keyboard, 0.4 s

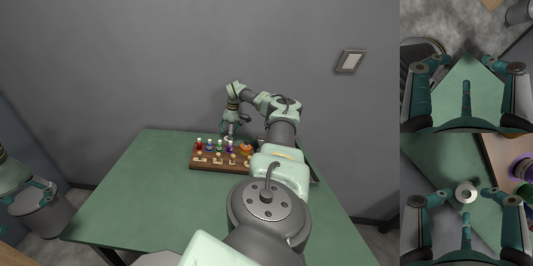R 160 482 694, 0 100 0, -93 0 -38, 61, tips 0 -39 146, 34 19 146, -34 19 146. L -422 351 196, -20 98 -4, -88 -17 44, 67, tips 0 41 146, 36 -21 147, -36 -21 146. Base. Head -60 34. Camera 534, 0 57 82, 100 0 0

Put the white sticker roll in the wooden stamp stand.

R> d1 f22 w1 x1
